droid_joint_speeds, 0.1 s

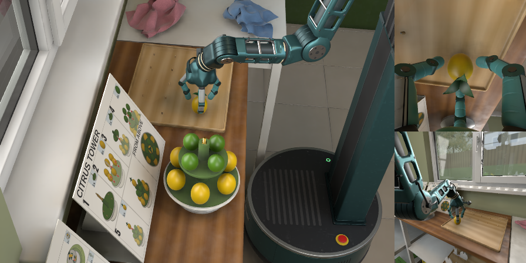R joints -15 8 94 -27 -71 -137, 475 61 56, 0 0 -100, -90 44 0, 63, tips 0 -40 152, 34 20 152, -34 20 153. Torso joints 729. Base. Camera 504 1354 1320, -1 -68 -74, -100 -2 4

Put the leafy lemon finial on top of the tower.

[0.00, 0.00, -0.17, -0.03, 0.15, 0.08, 0.58, 0.000, 0.000, 0.000, 0.000, 0.000, 0.000, 0.000, 0.000, 0.000, 0.000, 0.000, 0.000, 0.00]
